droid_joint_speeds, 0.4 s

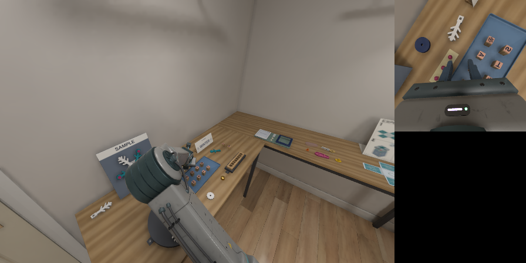R joints -62 45 -52 107 -113 -20 -26, 630 199 880, 54 0 -84, -7 -100 -5, 36. Torso joints 467. Base. Head -1 31. Camera 13 148 1502, 86 -2 -51, -2 -100 0

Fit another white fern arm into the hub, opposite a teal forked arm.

[0.23, 0.61, -0.40, -0.92, -0.39, -0.99, 1.18, 0.67, 0.000, 0.000, 0.000, 0.000, 0.00, 0.00]
